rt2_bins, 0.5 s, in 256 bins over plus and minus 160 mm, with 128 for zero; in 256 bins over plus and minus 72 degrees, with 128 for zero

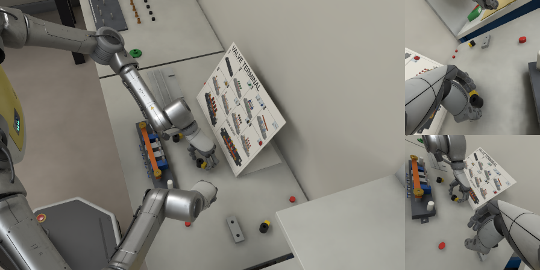R 564 -299 143, 0 0 -100, 76 64 0, 27, tips 15 29 134, 26 72 135, 7 73 135, -11 44 71. L 647 -80 26, 0 0 -100, -63 78 0, 49, tips 13 -18 134, 25 -83 135, 7 -84 135, -11 -43 71. Base. Camera 380 -796 1221, 21 56 -80, 95 -32 2

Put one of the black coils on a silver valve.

0 128 128 128 128 128 128 187 128 128 128 128 128 128 128 128 128 128 128 128 128 128 128 128 128 128 160 128 123 128 128 131 128 128 132 128 128 128 128 128 128 128
